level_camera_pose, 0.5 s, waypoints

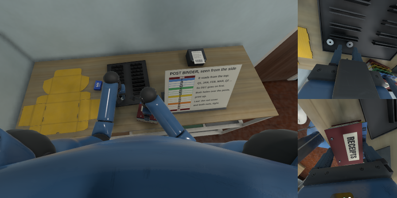R -2 772 262, 0 100 -1, 16 1 99, 89. L -187 801 370, 0 100 0, 99 0 14, 35. Base. Head 0 66. Camera 854, 0 91 41, 100 0 0
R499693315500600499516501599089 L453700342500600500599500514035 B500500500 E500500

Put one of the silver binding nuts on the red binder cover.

R500693315500600499515501599079 L455705344500600500599500514035 E500499
